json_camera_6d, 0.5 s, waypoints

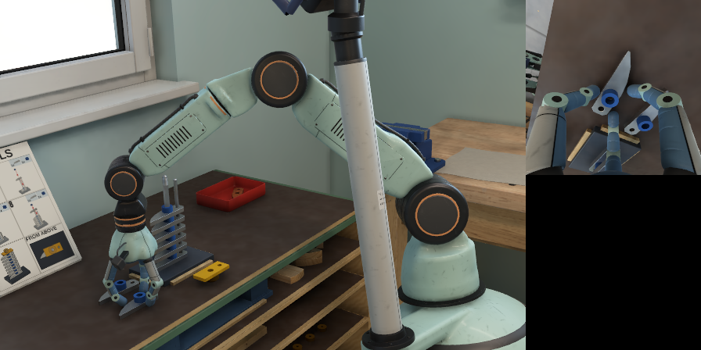R -251 243 1420, 4 95 32, -80 -16 58, 47, tips 0 -31 147, 28 16 147, -27 16 147. Base. Camera 707, -4 -95 -32
{"arm": {"position": [-0.251, 0.243, 1.420], "rotation": [-0.605, 0.278, -0.747, -0.795, -0.159, 0.585], "gripper": 0.047, "thumb": [0.000, -0.031, 0.147], "index": [0.028, 0.016, 0.147], "middle": [-0.027, 0.016, 0.147]}, "base": [0.000, 0.000, 0.000]}

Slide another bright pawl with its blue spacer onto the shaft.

{"arm": {"position": [-0.251, 0.249, 1.422], "rotation": [-0.597, 0.278, -0.753, -0.801, -0.158, 0.578], "gripper": 0.036, "thumb": [0.000, -0.030, 0.147], "index": [0.019, 0.012, 0.147], "middle": [-0.021, 0.012, 0.147]}, "base": [0.000, 0.000, 0.000]}
